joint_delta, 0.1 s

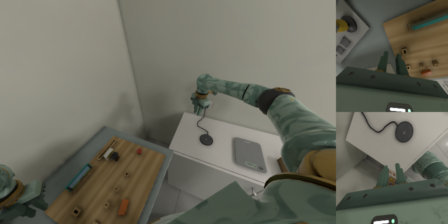R joints 74 55 -81 72 111 -98 132, 509 -422 1050, 1 0 -100, -100 -9 -1, 20. L joints 43 66 -60 110 103 -107 86, 354 361 1000, -10 5 -99, 20 -98 -7, 22. Torso joints 482. Base. Camera 103 -35 1527, 68 -31 -67, -41 -91 0

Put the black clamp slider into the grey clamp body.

L544403476460491465630495 B500500500
